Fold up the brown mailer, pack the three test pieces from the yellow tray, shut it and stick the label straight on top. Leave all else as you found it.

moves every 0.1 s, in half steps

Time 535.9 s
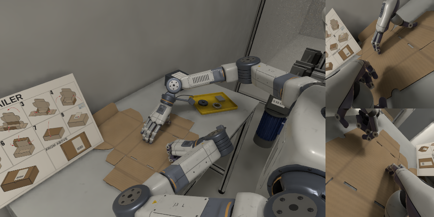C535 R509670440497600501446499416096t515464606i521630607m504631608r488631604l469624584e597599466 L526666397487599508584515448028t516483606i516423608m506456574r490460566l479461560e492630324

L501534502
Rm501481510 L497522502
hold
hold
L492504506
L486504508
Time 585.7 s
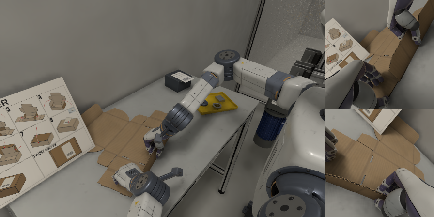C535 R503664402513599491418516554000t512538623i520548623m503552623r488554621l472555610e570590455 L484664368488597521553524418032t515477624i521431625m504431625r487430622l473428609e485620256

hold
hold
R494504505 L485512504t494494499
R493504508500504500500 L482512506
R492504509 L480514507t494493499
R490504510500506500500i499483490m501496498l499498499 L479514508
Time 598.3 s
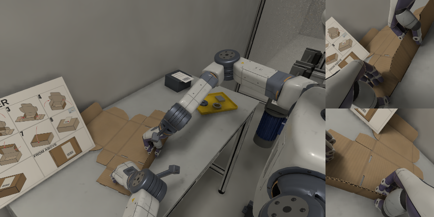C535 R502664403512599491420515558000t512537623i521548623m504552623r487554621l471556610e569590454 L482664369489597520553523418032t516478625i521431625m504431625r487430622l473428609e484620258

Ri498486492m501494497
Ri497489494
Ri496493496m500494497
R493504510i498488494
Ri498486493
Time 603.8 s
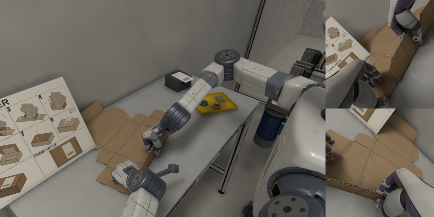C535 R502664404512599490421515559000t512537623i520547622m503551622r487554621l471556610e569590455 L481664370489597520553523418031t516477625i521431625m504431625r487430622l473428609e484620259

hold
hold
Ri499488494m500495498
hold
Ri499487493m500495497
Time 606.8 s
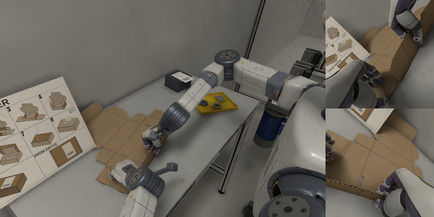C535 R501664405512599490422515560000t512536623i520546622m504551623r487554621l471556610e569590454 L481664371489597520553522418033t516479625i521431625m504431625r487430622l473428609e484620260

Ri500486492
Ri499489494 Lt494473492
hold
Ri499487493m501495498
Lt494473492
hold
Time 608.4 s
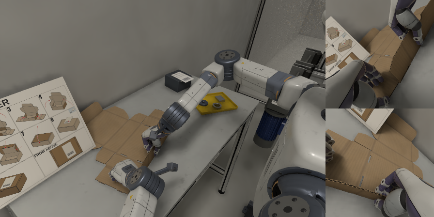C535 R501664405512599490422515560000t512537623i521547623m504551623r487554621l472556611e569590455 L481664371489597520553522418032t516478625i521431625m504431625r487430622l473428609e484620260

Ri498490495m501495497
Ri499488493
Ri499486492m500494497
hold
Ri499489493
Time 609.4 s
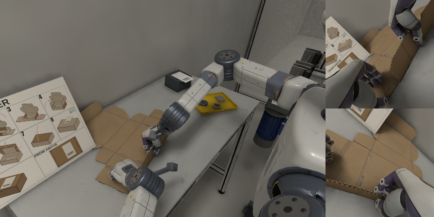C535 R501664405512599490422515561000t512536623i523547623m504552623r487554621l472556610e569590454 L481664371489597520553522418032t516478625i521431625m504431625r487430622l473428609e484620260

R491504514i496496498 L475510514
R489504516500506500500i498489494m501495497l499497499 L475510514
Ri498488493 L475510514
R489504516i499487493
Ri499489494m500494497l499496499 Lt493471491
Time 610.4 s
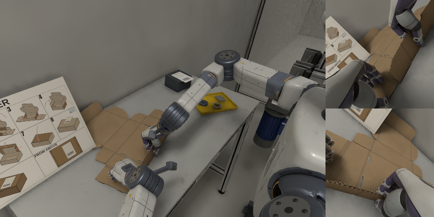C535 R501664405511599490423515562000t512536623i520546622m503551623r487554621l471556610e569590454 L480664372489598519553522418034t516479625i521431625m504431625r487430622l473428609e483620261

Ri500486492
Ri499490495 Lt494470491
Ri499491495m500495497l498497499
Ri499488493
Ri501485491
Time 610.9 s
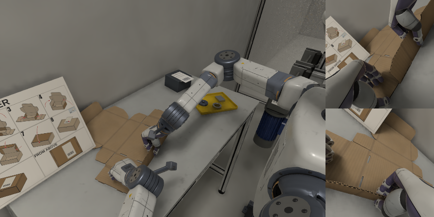C535 R501664405511599490423515562000t512536623i520546622m503551622r487554621l471556610e569590454 L480664372489598519553522418034t516479625i521431625m504431625r487430622l473428609e483620261

Ri500486492m501496498 Lt494470490
Ri499491495
Ri499490495
Rm500495497 Lt494470490
hold
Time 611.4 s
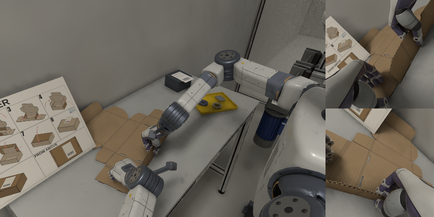C535 R501664405511599490423515562000t512536623i520546622m504551622r487554621l471556610e569590454 L480664372489598519553522418033t516479625i521431625m504431625r487430622l473428609e483620261

Ri499489494
Rm501495498
Rm501496498
Ri499490495m500495498 Lt493471491
Rm500495497
Ri499488493
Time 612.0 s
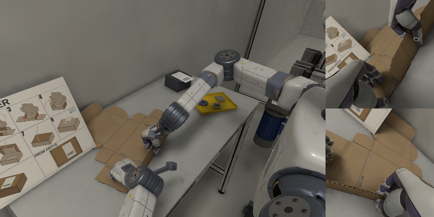C535 R501664405511599490423515562000t512536623i518547622m504551623r487554621l471556610e569590454 L480664372489597520553522418033t516479625i521431625m504431625r487430622l473428609e483620261

Ri501484491m501496498
Ri500486492
Ri499490495m500495498 Lt493472492
Ri499491495m500495497
Ri499490495
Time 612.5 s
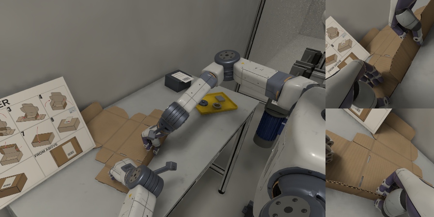C535 R501664405511599490423515562000t512536623i520546622m504551623r487554621l471556610e569590454 L480664372489597520553522418033t516479625i521431625m504431625r487430622l473428609e483620261

Ri499488493m501496498
Ri499489494
Rm500495498
Ri498493496m500495497
Ri498494497
Rm501495498
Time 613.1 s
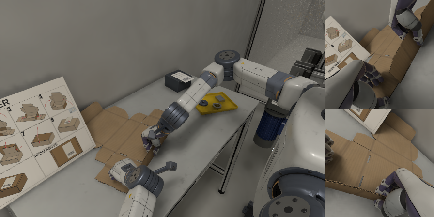C535 R501664406511599490423515562000t512536623i521547622m504551623r487555621l472556610e569590454 L480664372489597520553522418033t516479625i521431625m504431625r487430622l473428609e483620261

Ri499490495
Ri498491495m500495497
Ri497494497m500494497
Ri497496498m500495497
R492504513i500487493 L477510510t493473492
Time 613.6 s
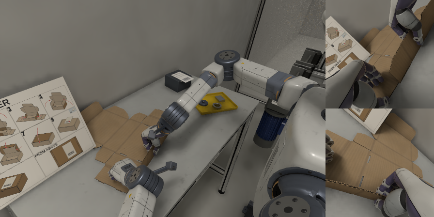C535 R501664405511599490423515562000t512536623i520547623m504552623r487555621l471556610e569590454 L480664372489597520553522418033t516478625i521431625m504431625r487430622l473428609e483620261

R491504514502506499500 L475510514
R490506517i499488494r502493497 L474510515
R490504517500506500500i500488493 L474510515
R490504517500506500500i499489494r501494497
Ri499491496
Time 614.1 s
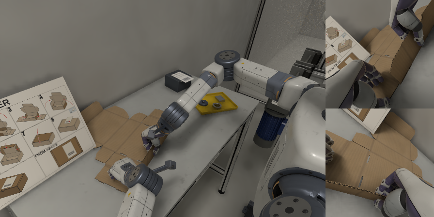C535 R500664406511599490424515563000t512536623i521546622m504551622r488554621l472557610e569590454 L480664373489598519553522418035t516481625i521431625m504431625r487430622l473428609e483621261

Ri499491496m501496498
Ri498496498 Lt493470491
Ri497499499m500495498
Ri497496497m500494497
Ri498491495
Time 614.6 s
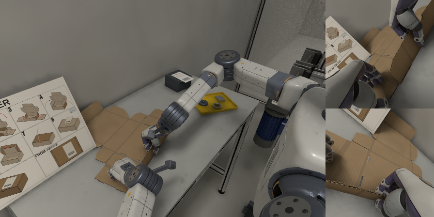C535 R500664406511599490424515563000t512536623i521547622m504551623r487555621l472557610e569590454 L480664373489598519553522418035t516481625i521431625m504431625r487430622l473428609e483621262

Ri499490494m501495497
Ri499489494r501494498 Lt493469491
Ri498493496
Ri497496498m500495497
Ri499491495 Lt494469491
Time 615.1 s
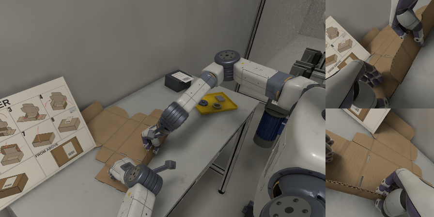C535 R501664406511599490424515563000t512536623i520547622m504551622r487555621l472557610e569590454 L480664373489598519553522418035t516480625i521431625m504431625r487430622l473428609e483621262

Ri499490494
Ri499490495 Lt494469490
Ri498494498m501495498
hold
Ri498493496 Lt494469490
Ri498491495m500494497
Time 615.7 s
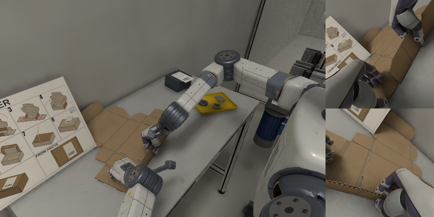C535 R501664406511599490424515563000t512536623i521547622m505551623r487555621l472557610e569590454 L480664373489598519553522418034t516480625i521431625m504431625r487430622l473428609e483621261

hold
Ri499489494
Ri500487493m500495497
Ri500488493
Rt509540477i499492495 L476510511
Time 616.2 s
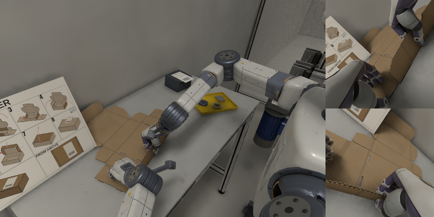C535 R500664406511599490424515563000t512536623i520546622m503551623r487555621l471557610e569590454 L480664373489598519553522418034t516479625i521431625m504431625r487430622l473428609e483621261

Ri499490495m501496498
Lt493470491
Ri498495498m501495498
Ri497497498m500495497
Ri497496498
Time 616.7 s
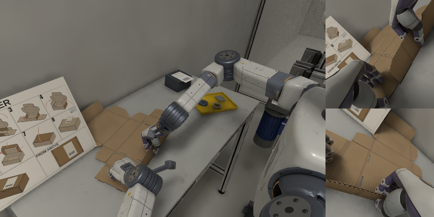C535 R501664406511599490424515563000t512536623i521547623m504552623r487555621l472557610e569590454 L479664373489598519553522418034t516479625i521431625m504431625r487430622l473428609e483621262

Ri498492495r501493497
Ri499490495m501495498 Lt493471491
Ri499489494
Ri499491496r501494497
Ri497498499m500495497
Ri497497499
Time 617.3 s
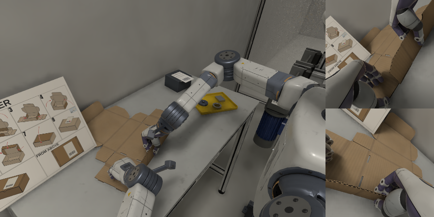C535 R501664406511599490424515563000t512536623i523546622m504551623r488555621l472557610e569590454 L479664373489597520553522418034t516479625i521431625m504431625r487430622l473428609e483621262

Ri497495497 Lt493471492
Ri498491495
Ri499490494
Ri499489494
Rm501495498r500495498
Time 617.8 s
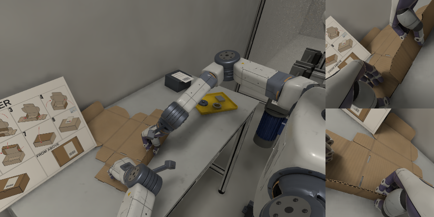C535 R501664406511599490424515563000t512536623i522546622m503552623r488555621l471557610e569590454 L479664373489597520553522418034t516479625i521431625m504431625r487430622l473428609e483621262

R489504516i498494497 L476510511
R489504516500506500500i497496498 L475510514
Ri498495498m501495497
R489504518500506500500i499491495r501494498 L474512515
Ri499490495l499496499 Lt493470491
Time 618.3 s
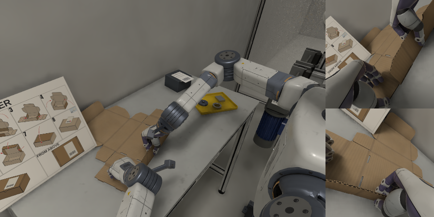C535 R501664406511599489425516564000t512536623i522547622m504551623r487555621l472557610e569591454 L479664373489598520553522418035t515481625i521431625m504431625r487430622l473428609e483621262

Ri498493496m500494497
Rt509540477i497498499 L476512511t494468490
Ri497497498
Ri498492496m501495497r501494497
Ri499490495
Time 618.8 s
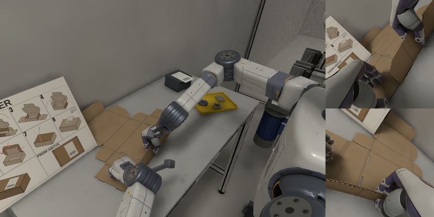C535 R501664406511599489425516564000t512536623i521547622m503551623r488555621l472557610e569591454 L479664374489598519553522418035t515481625i521431625m504431625r487430622l473428609e483621262

Lt494468490
Ri498493497l498496499
Ri496501500
Ri496498499r500495498 Lt494467490
Ri498492496
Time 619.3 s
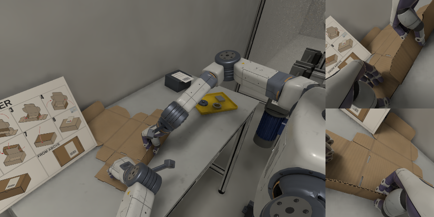C535 R501664406512599489425516564000t512536623i521547623m504551622r488555621l472557610e569591455 L479664374489598519553522418035t516480625i521431625m504431625r487430622l473428609e483621262

Ri499489494
hold
Ri500488493
Ri502485492 Lt494467489
Ri501486493
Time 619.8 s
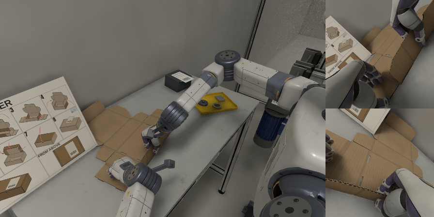C535 R501664406511599489425516564000t512536623i520546622m504551622r487555621l471557610e569591454 L479664374489598519553522418035t515480625i521431625m504431625r487430622l473428609e483621262

Ri500489495
Ri500490495
Ri500489494
Ri501485492
Ri501485491
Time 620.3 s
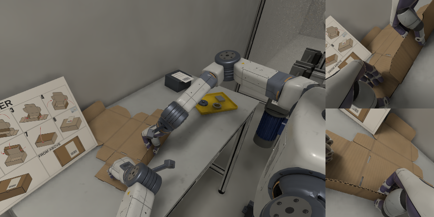C535 R501664406511599489425516564000t512536623i519546622m504551622r487554621l471557610e569591455 L479664374489598519553522418034t516479625i521431625m504431625r487430622l473428609e483621262

Ri500488493
Ri499492496 Lt494469490
Ri499494497
Ri499493496
Ri499491495
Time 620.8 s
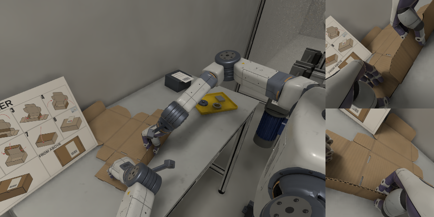C535 R501664407512599489425516564000t512536623i522546622m504551622r487554621l472556610e569591455 L479664374489597519553522418033t516479625i521431625m504431625r487430622l473428609e483621262

Ri498492496
hold
Ri500489494
Ri500487493 Lt494470490
Ri501486492m500496498l498497499
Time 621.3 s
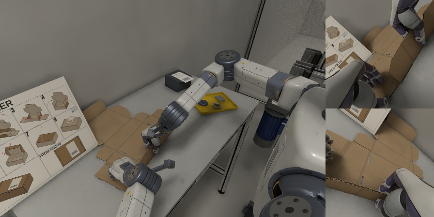C535 R501664406512599489425516564000t512536623i520547622m504551622r487554621l471556610e569591455 L479664374489597520553522418033t516479625i521431625m504431625r487430622l473428609e483621262

Lt494470491
Ri499490494
Lt494471491
Ri499493497
Ri496502501
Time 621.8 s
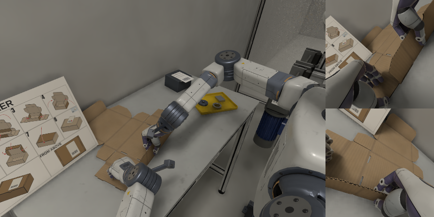C535 R501664407512599489425516564000t513536623i524546622m504551622r487554621l472557610e569591455 L479664374489597520553522418033t516479625i521431625m504431625r487430622l473428609e483621262

hold
Ri497494497l498496499
Ri498489494 Lt493472492
Ri499488494
Ri500487493l499496499
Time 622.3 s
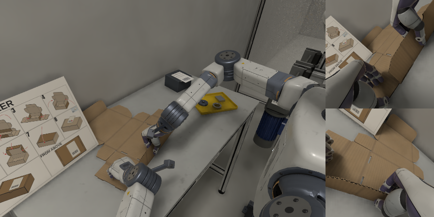C535 R501664406512599489425516564000t512536623i518547622m503551622r487554621l471557610e569591455 L479664374489597520553522418033t516478625i521431625m504431625r487430622l473428609e483621262

Ri501484491m501496498
Ri501485492
Ri500489494
Ri499491495 L477510510
R486504515502506499500i500489494m500495498 L476510511
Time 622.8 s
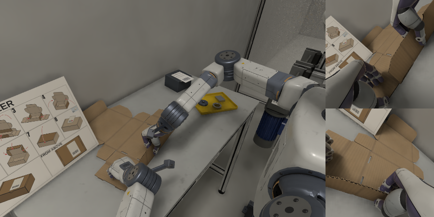C535 R501664407512599489425516564000t512536623i519547622m504551622r487554621l471557610e569591455 L479664374489597520553522418032t515478625i521431625m504431625r487430622l473428609e483621262

R486504518i500486492 L475510514
Ri500487493
R486504518501504502500m501496498
Ri499491495
Rt508540476 Lt494472491
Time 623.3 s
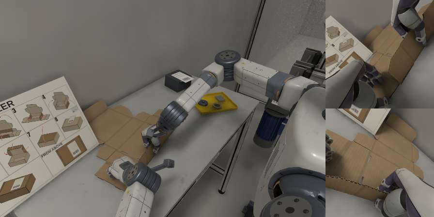C535 R501664407512599489426516565000t512536623i521547622m505551623r487554621l472557610e569591454 L478664374489597520553522418033t515479625i521431625m504431625r487430622l473428609e483621263

Rm500495497
Ri499492496
hold
Rm500496498
Ri498494497
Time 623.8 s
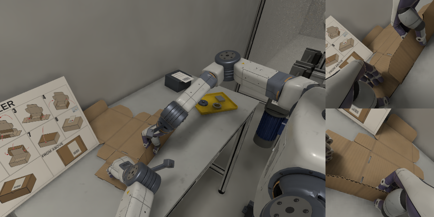C535 R501664407512599489426516565000t512536623i522547622m504551623r487554621l472557610e569591455 L478664374489597520553522418033t515479625i521431625m504431625r487430622l473428609e483621263

hold
Ri498493497 Lt495472492
Ri499491495m501496498
Ri499490495
Ri498492496
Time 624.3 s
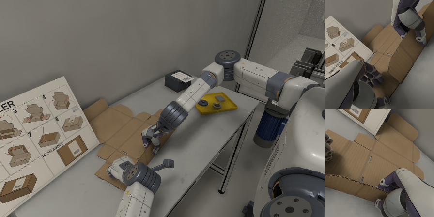C535 R501664407512599489426516565000t512536623i524546622m504551623r487554621l472557610e569591455 L478664374489597520553522418032t515478625i521431625m504431625r487430622l473428609e483621263

Ri497497498m500495497
hold
Rt509540477i498490495l499495499
Rt509539477m501496497
Ri499487493l500496499 L482508509t495477492
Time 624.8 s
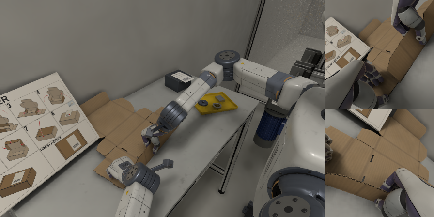C535 R500664407512599489426516565000t512537623i518548623m504551622r487554621l471557611e569591455 L478665375489597520553523418028t515473624i521431625m504431625r487430622l473428609e483621263

Ri501484491 Lt495478493
Rm500494497 Lt495479493
Ri499488494
Ri499489494 Lt496480494
Rm501496498 Lt496481494
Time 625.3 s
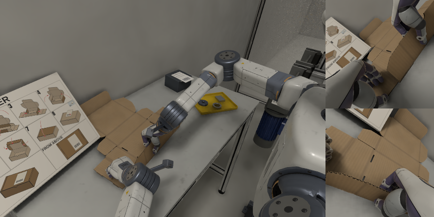C535 R500664407512599489426516565000t512537623i519548623m504551622r487554621l471557610e569591455 L477665375488597520553523418027t515473624i521431625m504431625r487430622l473428609e483621263

Ri499487493 Lt496482494
Ri501484491 Lt496483494
Rm500495497 Lt496484495
Ri499488494m500494497l500496499 Lt496485495
Lt496486496
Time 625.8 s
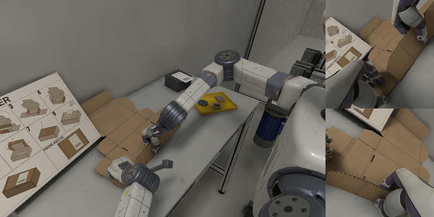C535 R500664407512599489426516565000t512537623i520548623m504551622r487554621l471556610e569591455 L477665375488597520553523418026t515472624i521431625m504431625r487430622l473428609e483621263

Ri499487493m500495498
Ri500486492 Lt496487496
Ri499487493 Lt496488496
Ri498489494m501496497 Lt496489497
Ri499488494m501496498r501496499
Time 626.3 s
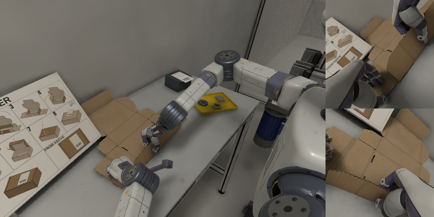C535 R500664408512599489426516566000t513537623i524547623m504551622r487553621l471556610e569591455 L477665375488597520553524418026t515472624i521431625m504431625r487430622l473428609e483621263

Rt508539477i497492496 Lt496490497
Ri496494497m500495497 Lt497491498
Ri499487493l501496499
Rt508539478i499485492r500495498 Lt497492498
Rm501496498 Lt497493498
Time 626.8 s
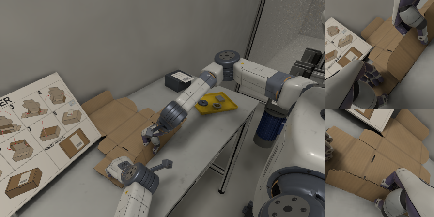C535 R500664407512599488426516565000t512537623i521548623m504551622r487553621l471556611e569591455 L477665375488597520553524418027t515472624i521431625m504431625r487430622l473428609e483621263

Ri499487493
Ri498490495r501495498 Lt497494499
Ri498489494m500495497 Lt497494499
Ri499486493 Lt497495499
Ri498489494
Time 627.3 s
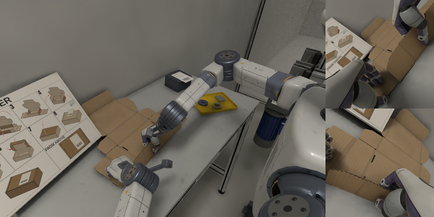C535 R500664408512599488426517565000t512537623i522547623m504551622r487553622l471556611e569591455 L477665375488597520553524418027t515473624i521431625m504431625r487430622l473428609e483621263

Ri497492496m500496498 Lt497496499
Ri498489494
Ri498488493 Lt497497499
hold
Ri498489494 Lt497497499
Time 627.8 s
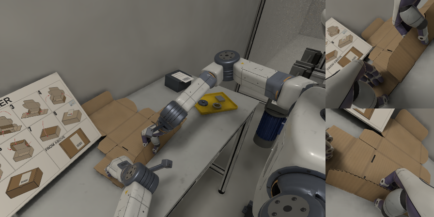C535 R500664408512599488426517565000t512537623i524547623m503551623r487553622l471556611e569591455 L476665375488597521553524418028t515474624i521431625m504431625r487430622l473428609e483621263

Ri497493496m501497498 Lt497498500
hold
Ri497491496m501496498
Ri498489494 Lt497498500
Ri498488494m500495498l501496498 Lt497499500
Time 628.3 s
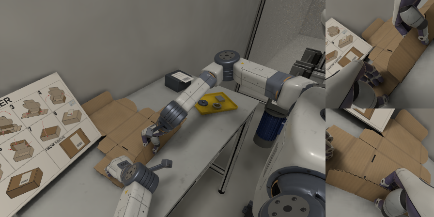C535 R500664408512599488426517565000t512537623i524547623m504551623r487553622l472556611e569591455 L476665375488597521553524418028t515474624i521431625m504431625r487430622l473428609e483621263

Ri497490495m500495497
Rt508539478i496493497l501496499
Ri498488494m501496498 Lt497500499
Ri498487493l502496499
Ri499486492l502495498
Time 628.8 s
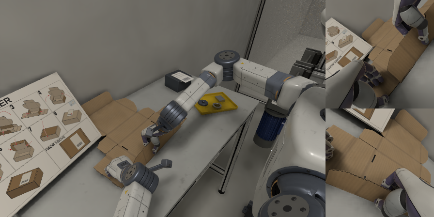C535 R500664408512599488426517565000t512537623i520548623m504551623r487553622l472557610e569591455 L476665375487597521553524418029t516475624i521431625m504431625r487430622l473428609e483621263

Ri499485492m500495497
Ri499486492l501496499
Lt496500500
Rm501496498 Lt496500501
hold
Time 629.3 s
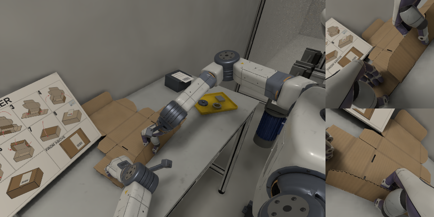C535 R500664408512599488426516565000t512537623i520548623m504551623r487553622l472557610e569591455 L476665375487597521553524418029t515475624i521431625m504431625r487430622l473428609e483621263

hold
Rm500495497 Lt496501500
hold
hold
Rm500496498
